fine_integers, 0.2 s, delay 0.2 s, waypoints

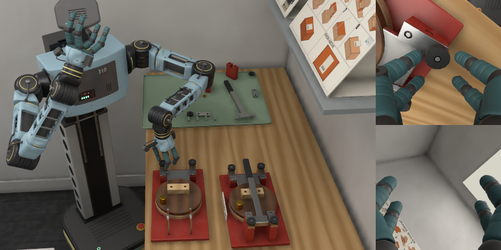R 350 -68 679, -25 60 75, 29 -70 66, 99, tips 19 -58 131, 19 58 131, -19 58 131, -19 -58 131. L 428 127 81, 0 8 -100, -100 -1 0, 37, tips 18 27 131, 19 -27 131, -19 -27 131, -19 27 131. Base. Camera 1540 -517 1282, -65 43 -63, 56 83 0
35031,-6812,67936,1988,-9682,-25926,9947,1858,-5781,13086,1857,5786,13126,-1857,5788,13096,-1857,-5805,13108,42791,12676,8087,-21951,21677,904,3730,1825,2696,13092,1857,-2654,13101,-1857,-2654,13095,-1857,2654,13080,0,0,0

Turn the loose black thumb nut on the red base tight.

35043,-6818,67929,2031,-9725,-25901,9952,1858,-5819,13089,1857,5781,13131,-1857,5732,13122,-1857,-5803,13112,41621,12318,8070,-28099,13223,1178,2690,1825,2196,13092,1857,-2154,13101,-1857,-2154,13095,-1857,2254,13080,-10,17,-2
